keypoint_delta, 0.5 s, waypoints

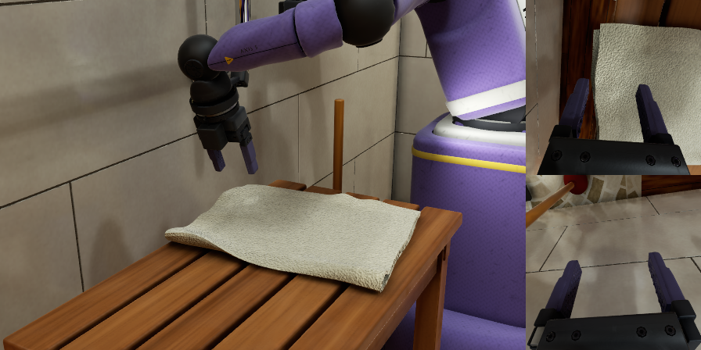R 71 164 1226, 0 100 0, -52 0 -85, 68. L -47 292 906, 22 94 27, 88 -7 -47, 48. Camera 808, -1 32 95, 100 2 0

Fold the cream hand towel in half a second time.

R500500500 L494523529493502429491518420
